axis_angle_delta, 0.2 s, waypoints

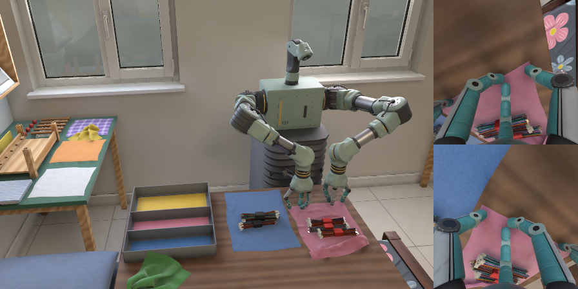R 449 -62 15, 0 2 -100, -4 100 2, 29, tips 0 -45 147, 10 6 147, -10 6 147. L 440 85 15, 0 -1 -100, -6 100 -2, 29, tips 0 45 147, 10 -6 146, -10 -6 147. Base. Camera 1656 -542 973, -88 10 -47, 12 99 -2

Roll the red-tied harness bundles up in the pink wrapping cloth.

right position: 0.0 0.0 -0.2; rotation: 0.89 0.24 0.39 0.3; gripper: 2.9; thumb: 0.0 0.0 0.0; index: 0.0 0.1 0.0; middle: -0.1 0.1 0.0
left position: 0.0 0.0 -0.2; rotation: -0.90 0.43 0.10 0.3; gripper: 2.5; thumb: 0.0 -0.6 0.3; index: 0.0 -0.1 0.1; middle: 0.0 0.0 0.0
base: 0.0 0.0 0.0
